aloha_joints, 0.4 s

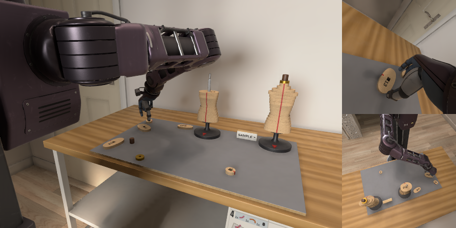R joints 93 25 -115 90 80 -30 18, 541 19 71, 1 -1 -100, 58 82 0, 39, tips 13 4 105, 13 74 105, 5 36 63, -8 34 56, -18 33 50. Torso joints 662. Base. Camera -207 -421 360, 87 37 -31, 39 -92 -1
[1.618, 0.429, -2.010, 1.566, 1.401, -0.527, 0.313, 0.48, 0.013, 0.004, 0.105, 0.013, 0.074, 0.105, 0.005, 0.036, 0.063, -0.008, 0.034, 0.056, -0.018, 0.033, 0.050, 0.662, 0.000, 0.000, 0.000]

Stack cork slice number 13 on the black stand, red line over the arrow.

[1.573, 0.459, -1.935, 1.663, 1.026, -0.699, 1.014, 0.48, 0.013, 0.004, 0.105, 0.013, 0.074, 0.105, 0.005, 0.036, 0.063, -0.008, 0.034, 0.056, -0.018, 0.033, 0.051, 0.662, 0.000, 0.000, 0.000]
